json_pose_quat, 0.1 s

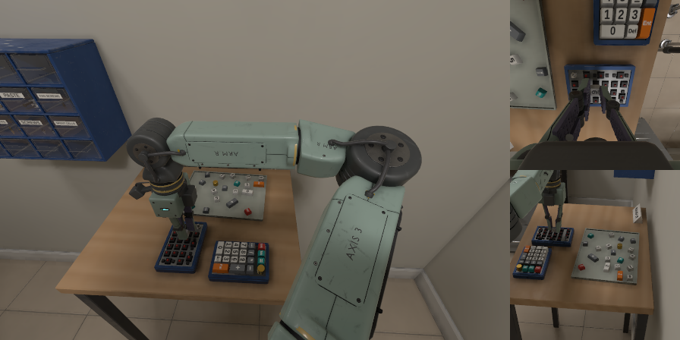R 584 133 66, 0 0 -100, -99 15 0, 15. Base. Camera 242 -8 511, 78 -7 -62, -10 -100 0
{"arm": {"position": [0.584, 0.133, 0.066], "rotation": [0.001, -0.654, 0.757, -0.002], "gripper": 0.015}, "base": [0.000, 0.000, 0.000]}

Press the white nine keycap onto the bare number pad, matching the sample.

{"arm": {"position": [0.585, 0.134, 0.065], "rotation": [0.001, -0.652, 0.758, -0.002], "gripper": 0.011}}
